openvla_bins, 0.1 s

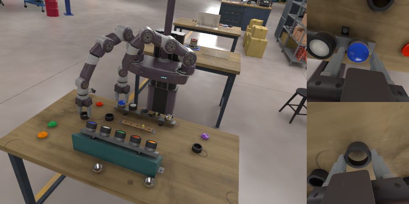R -450 75 1423, -9 85 53, -94 -25 24, 58. L -221 -11 1518, -10 85 52, -94 -26 23, 61. Base. Camera 1752, 10 -84 -53

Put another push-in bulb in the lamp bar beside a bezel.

129 124 125 128 128 128 131 135 129 120 128 128 128 166 128 128 128
